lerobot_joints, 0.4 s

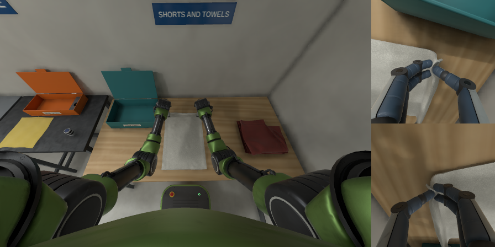R joints -14 22 75 -17 -53 -155, 687 -106 61, 11 0 -99, -99 11 -11, 0, tips 0 -6 141, 12 9 144, -12 8 145. L joints -10 21 77 -16 -54 -157, 684 144 61, 12 0 -99, 98 15 12, 0, tips 0 7 142, 12 -9 145, -12 -10 145. Torso joints 662. Base. Head 0 58. Camera 105 0 853, 53 0 -85, 0 -100 0
{"right_j1.pos": -13.5, "right_j2.pos": 22.4, "right_j3.pos": 74.8, "right_j4.pos": -17.0, "right_j5.pos": -53.3, "right_j6.pos": -155.2, "right_grip.pos": 0, "right_thumb_x.pos": 0.0, "right_thumb_y.pos": -5.7, "right_thumb_z.pos": 140.9, "right_index_x.pos": 11.5, "right_index_y.pos": 8.5, "right_index_z.pos": 144.2, "right_middle_x.pos": -11.5, "right_middle_y.pos": 8.4, "right_middle_z.pos": 144.5, "left_j1.pos": -9.9, "left_j2.pos": 20.8, "left_j3.pos": 77.0, "left_j4.pos": -16.1, "left_j5.pos": -53.5, "left_j6.pos": -156.7, "left_grip.pos": 0, "left_thumb_x.pos": 0.0, "left_thumb_y.pos": 7.1, "left_thumb_z.pos": 141.5, "left_index_x.pos": 11.5, "left_index_y.pos": -9.3, "left_index_z.pos": 144.7, "left_middle_x.pos": -11.5, "left_middle_y.pos": -9.8, "left_middle_z.pos": 144.6, "t1.pos": 662.1, "forward.pos": 0.0, "left.pos": 0.0, "turn_left.pos": 0.0, "pan.pos": 0.0, "tilt.pos": 58.0}

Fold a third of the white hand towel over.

{"right_j1.pos": -15.5, "right_j2.pos": 10.4, "right_j3.pos": 93.8, "right_j4.pos": -20.5, "right_j5.pos": -52.8, "right_j6.pos": -153.2, "right_grip.pos": 0, "right_thumb_x.pos": 0.0, "right_thumb_y.pos": 13.4, "right_thumb_z.pos": 129.8, "right_index_x.pos": 11.5, "right_index_y.pos": -8.3, "right_index_z.pos": 135.4, "right_middle_x.pos": -11.5, "right_middle_y.pos": -9.4, "right_middle_z.pos": 135.5, "left_j1.pos": -11.8, "left_j2.pos": 8.9, "left_j3.pos": 95.7, "left_j4.pos": -19.1, "left_j5.pos": -52.6, "left_j6.pos": -155.0, "left_grip.pos": 0, "left_thumb_x.pos": 0.0, "left_thumb_y.pos": -13.0, "left_thumb_z.pos": 130.2, "left_index_x.pos": 11.5, "left_index_y.pos": 8.7, "left_index_z.pos": 135.7, "left_middle_x.pos": -11.5, "left_middle_y.pos": 8.9, "left_middle_z.pos": 135.7, "t1.pos": 662.1, "forward.pos": 0.0, "left.pos": 0.0, "turn_left.pos": 0.0, "pan.pos": 0.0, "tilt.pos": 58.0}
